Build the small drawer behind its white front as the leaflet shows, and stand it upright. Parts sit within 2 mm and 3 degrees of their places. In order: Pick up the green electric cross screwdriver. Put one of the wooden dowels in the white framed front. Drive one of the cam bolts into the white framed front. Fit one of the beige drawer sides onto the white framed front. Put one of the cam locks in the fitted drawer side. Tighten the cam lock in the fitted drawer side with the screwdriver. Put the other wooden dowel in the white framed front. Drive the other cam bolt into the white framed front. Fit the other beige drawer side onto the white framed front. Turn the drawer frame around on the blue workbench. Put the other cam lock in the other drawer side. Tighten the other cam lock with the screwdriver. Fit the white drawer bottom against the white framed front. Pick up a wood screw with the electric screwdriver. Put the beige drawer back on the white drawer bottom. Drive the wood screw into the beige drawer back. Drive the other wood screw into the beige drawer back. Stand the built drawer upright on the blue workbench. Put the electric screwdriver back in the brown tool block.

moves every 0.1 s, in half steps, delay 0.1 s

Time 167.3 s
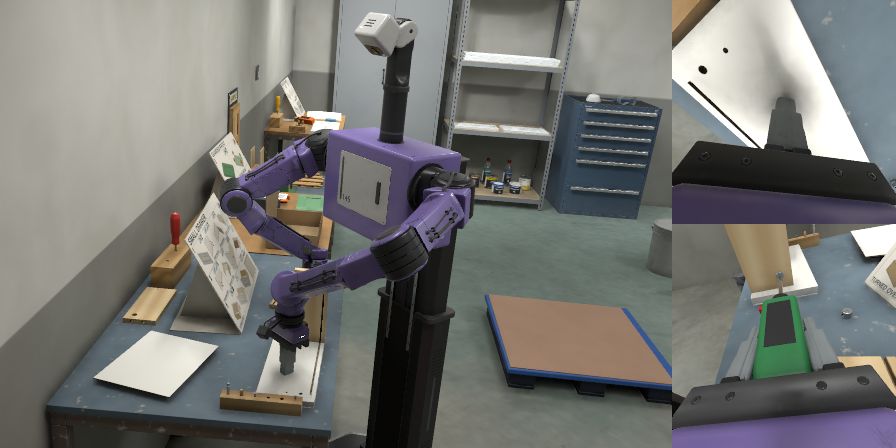C519 R494708669494527404400500506046e437640696 L486714589500600500433500574000e539614542

R496500483
R496500483
R495500482
R494500480
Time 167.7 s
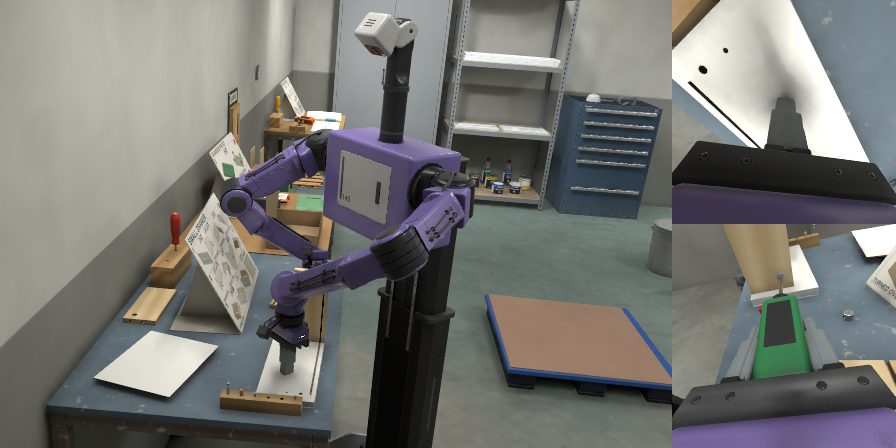C519 R494708668494527404400500506046e437640694 L486714589500600499433501574000e539614542

R495500477 L501530502
R495500474
hold
hold
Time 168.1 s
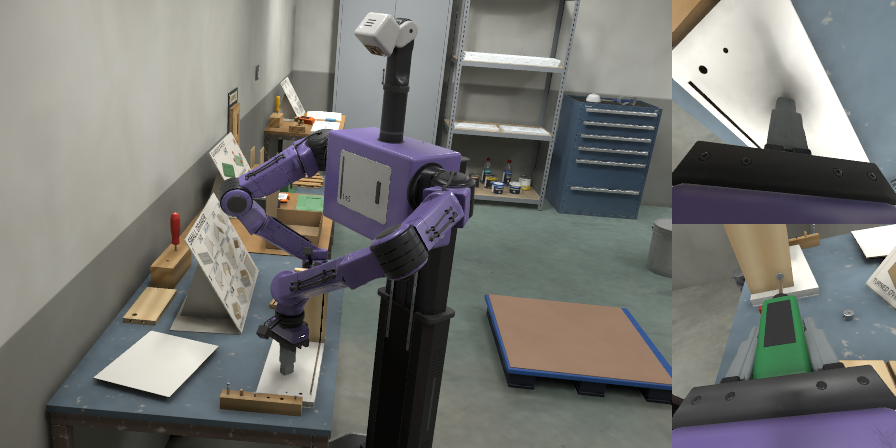C519 R494708668494527404400499506046e437639694 L486714589500600499433501574000e539614542

hold
hold
hold
hold
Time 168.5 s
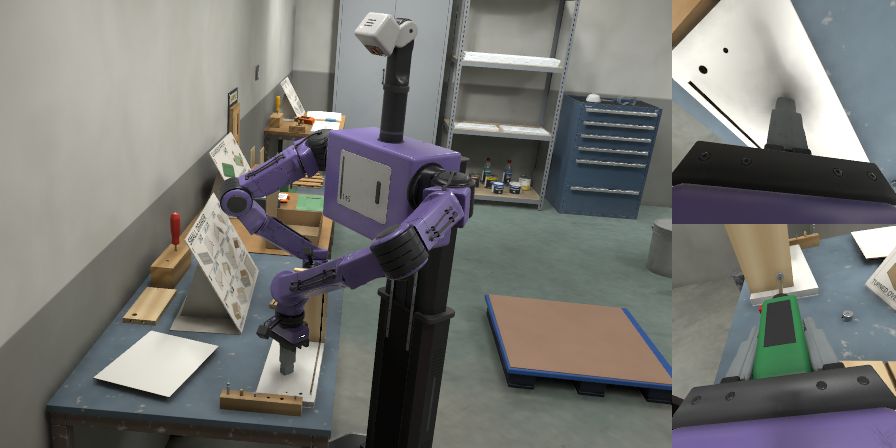C519 R494708668493528404400498506046e437639694 L486714589500600499433501574000e539614542

hold
R496500493
R497500514
R498500533
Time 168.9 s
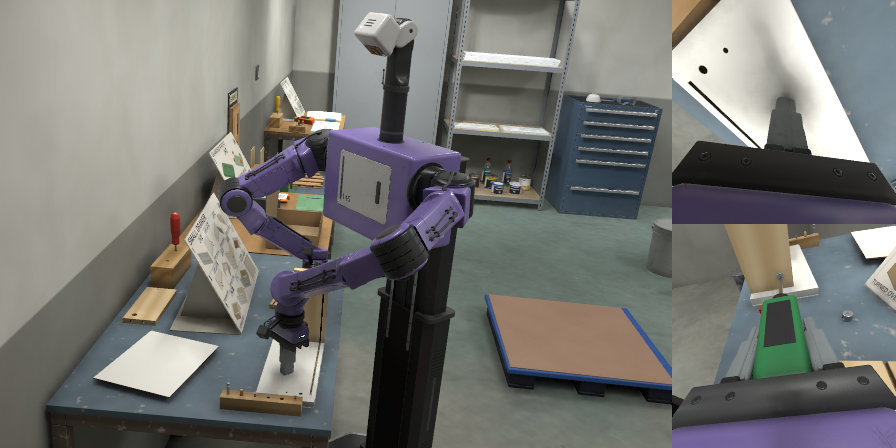C519 R494708668494528404400499506046e437639694 L486714589500600499433501574000e539614542

R500500548
R500500543
hold
R497500507
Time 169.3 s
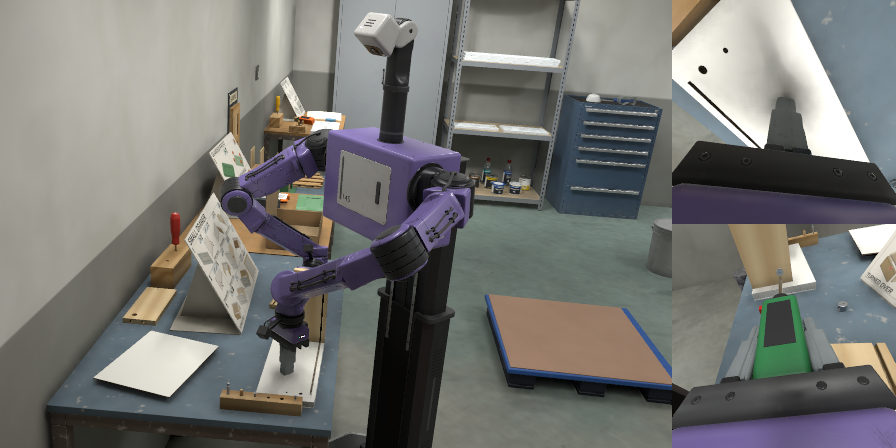C519 R494708674494527404400500506046e437640699 L486714589500600500433500574000e539614542

hold
hold
hold
hold
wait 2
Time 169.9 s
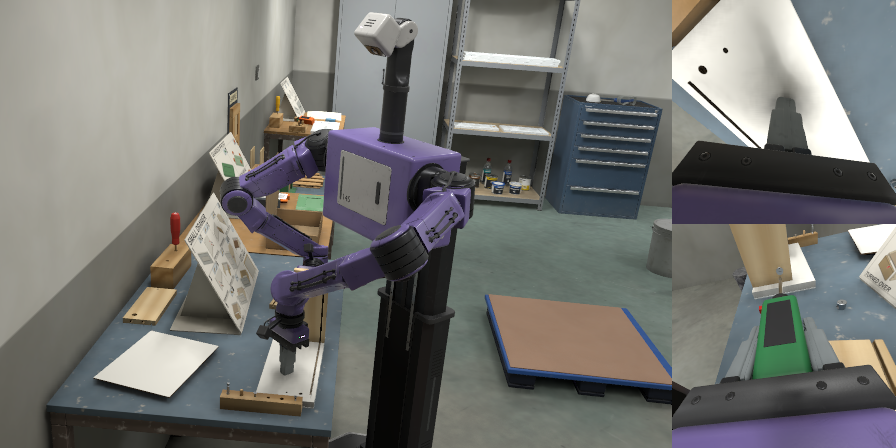C519 R494708675494527404400500506046e437641701 L486714589500600500433500574000e539614542

R499470517 L501504502
R500446533 L500476500
R500444536 L497448495500496500500
L490426488500490500500
L481432472500478500500
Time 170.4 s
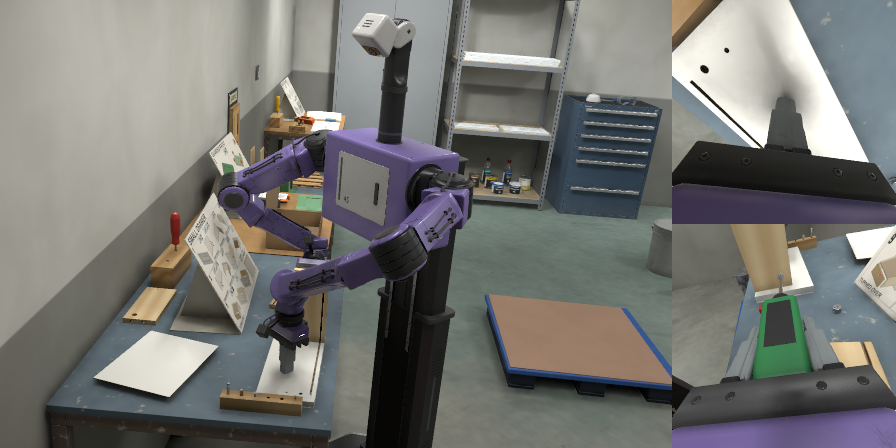C519 R494702679494528404400500506046e435637705 L486711589500600500433500574000e540612542

L467454453500466500500
L455472439500456500500
L451480432500452500522
L451482432500452500500
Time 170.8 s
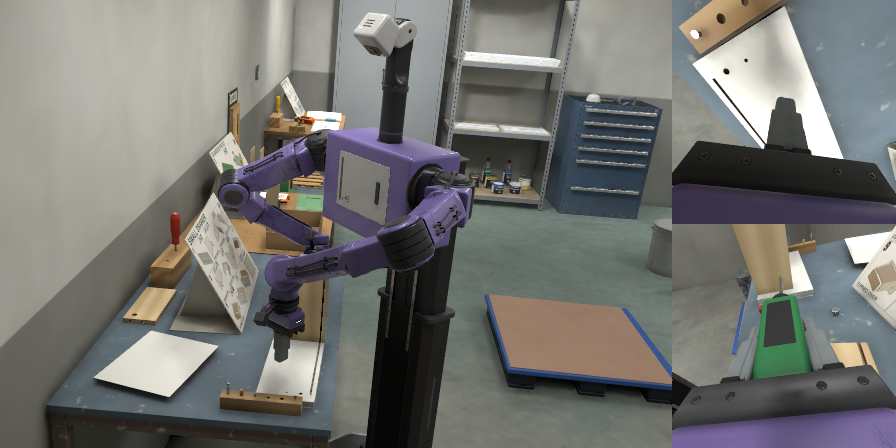C519 R494700680494527404400500506046e435636706 L482702583500600500422500562000e542607540

L452480434500452500500
L452482434500452500500
L451482432500452500500
L449484433500452500500
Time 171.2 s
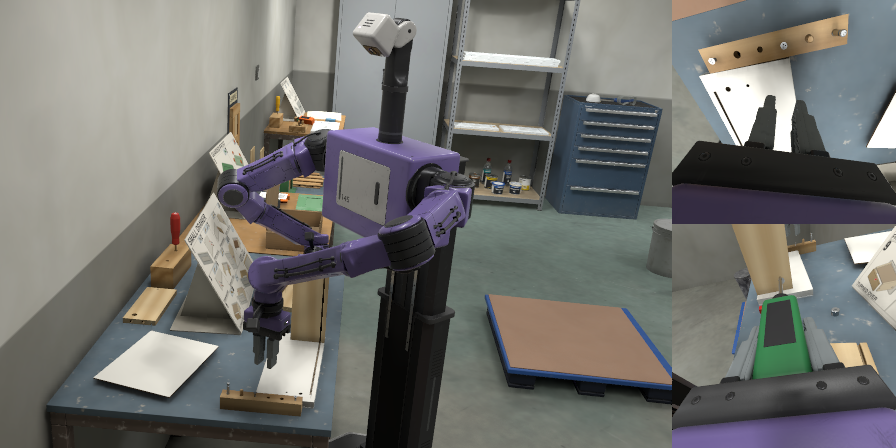C519 R494700680494527404400500506046e435636706 L474698572500600500408500539022e542607540

L452486434500452500500
L459504445500460500500
L471524459498470501500
L482528476498482501500
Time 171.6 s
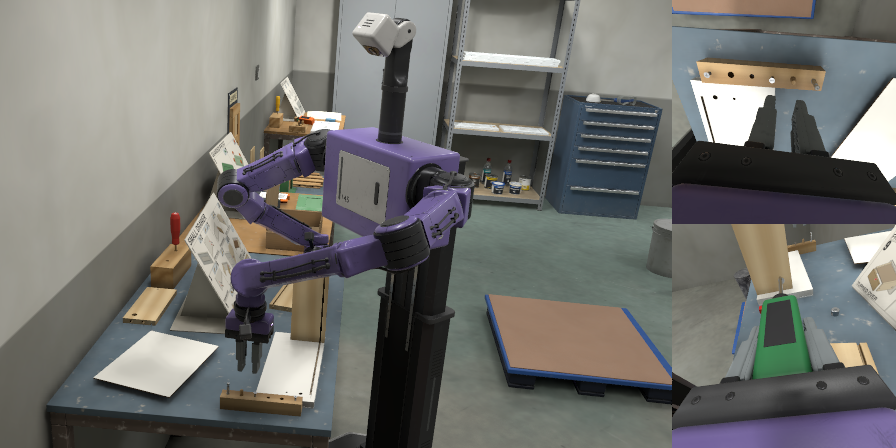C519 R494700680494527404400500506046e435636706 L466696561501600501401501513022e540608541

hold
hold
hold
hold
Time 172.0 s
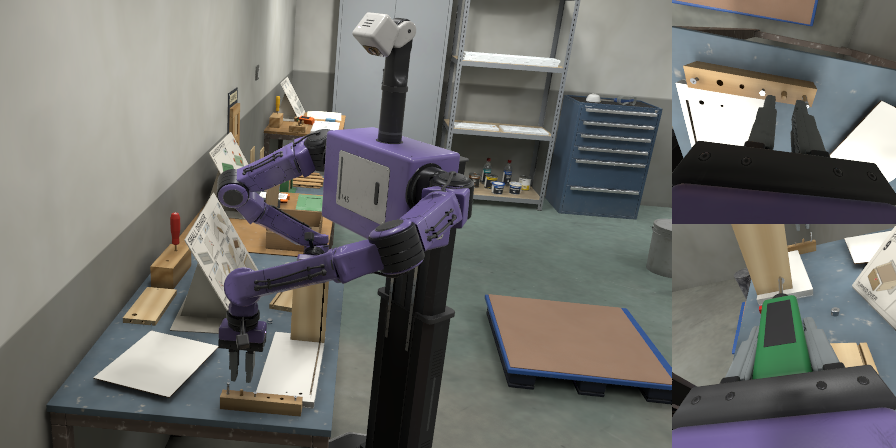C519 R494700680494527404400500506046e435636706 L463700558500600500400500505022e538610542

hold
hold
R504498502
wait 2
R501500502
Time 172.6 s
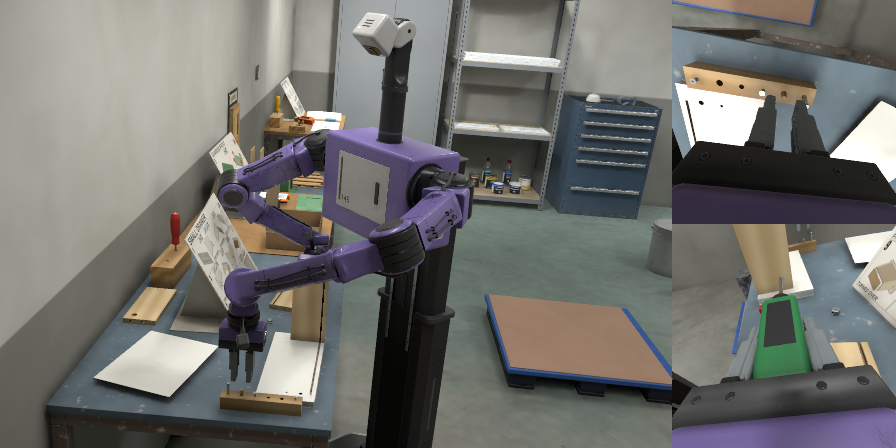C519 R495700680494527404400500506046e435636707 L463700558500600500400500505022e538610542

hold
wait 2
L501524502
L501546502
L501560502
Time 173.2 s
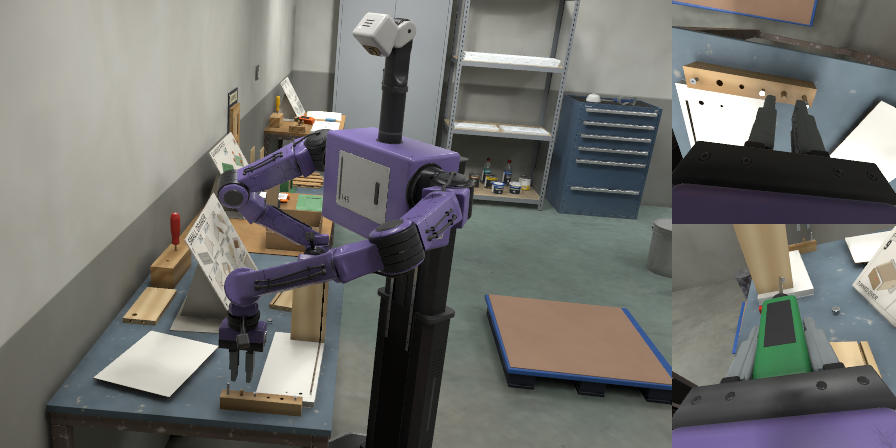C519 R495701680494527404400500506046e435637707 L463700558500600500400500505022e538610542

L500554500
L499536498
L500518500
hold
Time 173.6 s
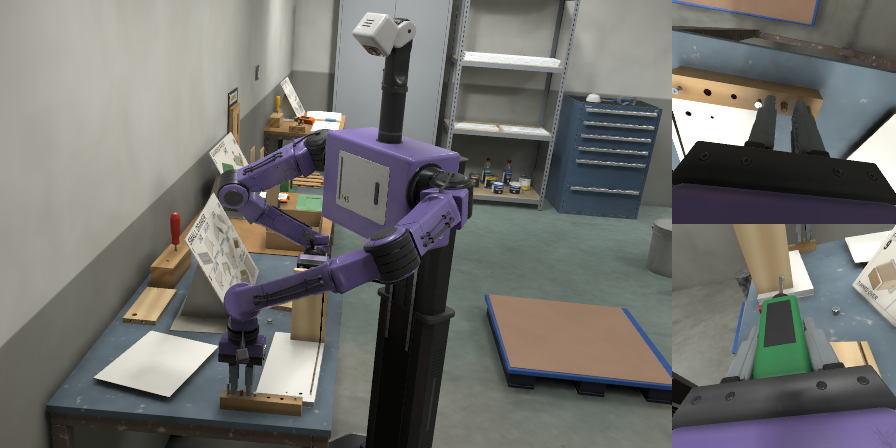C519 R495701680494527404400500506046e435637707 L463709559500600500400500505022e536615544

L503500501501500502478
hold
L500500500
hold
